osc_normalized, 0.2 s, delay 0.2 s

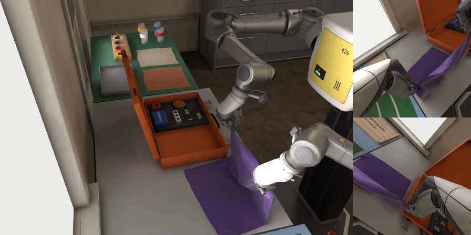R 519 34 207, -32 -10 -94, 95 0 -32, 0, tips 17 41 135, 20 54 135, 7 49 67, -11 47 60. L 515 311 194, -32 -14 -94, -93 24 29, 0, tips 18 -48 133, 18 -59 136, 7 -49 68, -11 -47 60. Base. Camera 943 821 938, -20 -76 -62, -97 25 0

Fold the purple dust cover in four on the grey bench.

[0.178, 0.009, -0.139, -0.044, -0.133, 0.043, 1.00, 0.009, 0.043, -0.028, 0.012, -0.042, -0.030, 0.000, 0.000, 0.000, 0.000, 0.000, 0.000, 0.095, 0.001, -0.110, 0.052, -0.109, 0.137, 1.00, 0.000, 0.000, 0.000, 0.000, 0.000, 0.000, 0.000, 0.000, 0.000, 0.000, 0.000, 0.000, 0.000, 0.000, 0.000]
